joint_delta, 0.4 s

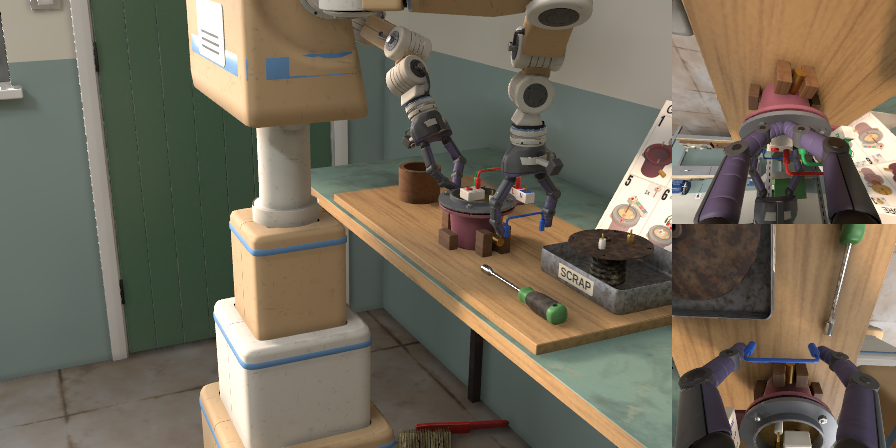R joints 91 31 -122 102 -58 -6 -22, 359 -255 98, 1 0 -100, -100 -1 -1, 80, tips 0 -51 146, 0 45 146. L joints 66 11 -97 99 -43 -29 -4, 327 -62 122, 17 -55 -82, 96 29 1, 0, tips 0 6 144, 0 -4 145. Torso joints 630. Base. Camera -442 -1405 591, 34 88 -34, 93 -37 -1

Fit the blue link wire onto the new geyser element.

R577447561515418582573485t500508500i500489499 L495495497487506503493501t500479487i500534477 B500500500
